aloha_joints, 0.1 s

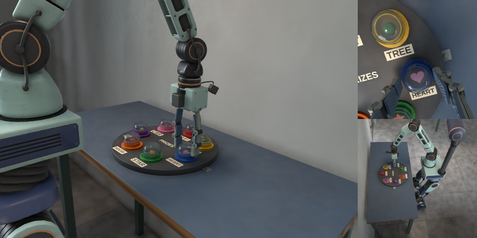R joints 21 31 1 123 0 26 -18, 403 -137 62, 0 0 -100, -3 -100 0, 63. Torso joints 416. Base. Camera -154 -673 412, 66 68 -33, 73 -69 4
[0.363, 0.537, 0.010, 2.155, -0.007, 0.448, -0.315, 0.46, 0.416, 0.000, 0.000, 0.000]

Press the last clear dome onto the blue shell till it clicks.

[0.363, 0.537, 0.010, 2.155, -0.007, 0.447, -0.315, 0.50, 0.416, 0.000, 0.000, 0.000]
